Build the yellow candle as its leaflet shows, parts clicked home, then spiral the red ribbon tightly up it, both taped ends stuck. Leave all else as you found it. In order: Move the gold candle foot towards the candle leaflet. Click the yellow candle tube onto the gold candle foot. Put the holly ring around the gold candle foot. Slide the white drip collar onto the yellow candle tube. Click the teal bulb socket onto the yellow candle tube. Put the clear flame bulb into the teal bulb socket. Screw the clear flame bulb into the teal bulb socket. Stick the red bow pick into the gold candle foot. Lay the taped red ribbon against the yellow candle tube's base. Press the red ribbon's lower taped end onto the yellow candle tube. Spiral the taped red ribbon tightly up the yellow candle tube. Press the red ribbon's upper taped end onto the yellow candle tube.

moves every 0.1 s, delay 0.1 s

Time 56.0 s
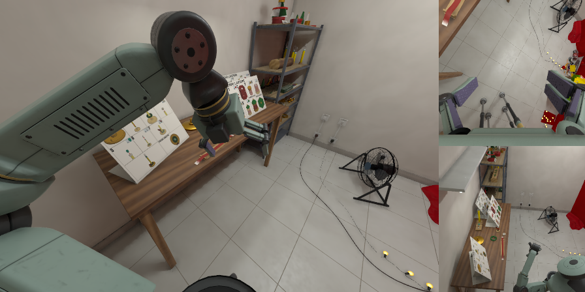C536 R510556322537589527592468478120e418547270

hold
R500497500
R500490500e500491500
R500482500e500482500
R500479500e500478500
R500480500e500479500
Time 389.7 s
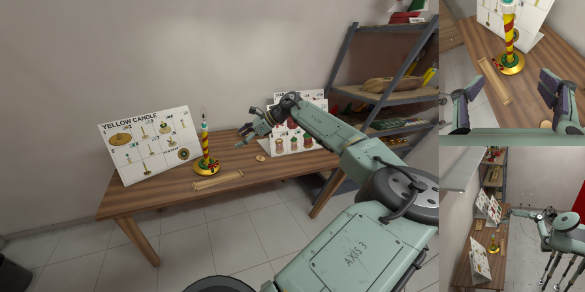C536 R522589386432571519527500596100e575555286

hold
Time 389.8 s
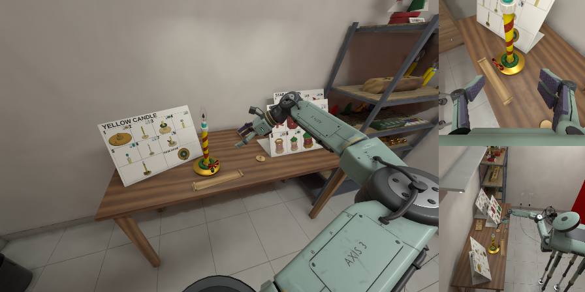C536 R522589386432571519527500596100e575555286

done
